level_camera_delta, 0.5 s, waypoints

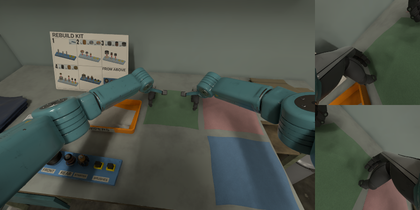R 179 509 523, 0 100 0, 12 0 99, 42, tips 15 18 124, 22 75 125, 4 76 125. L -29 510 549, 0 100 0, -12 0 -99, 42, tips 15 -18 124, 21 -76 125, 4 -75 126. Base. Head 7 45. Camera 540, 0 70 71, 100 0 0

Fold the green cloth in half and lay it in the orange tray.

R501517500500499500501t500499500i500500500m500500500 L500516499500501501501t500500500i500500500m500500500 B500500500 E501500
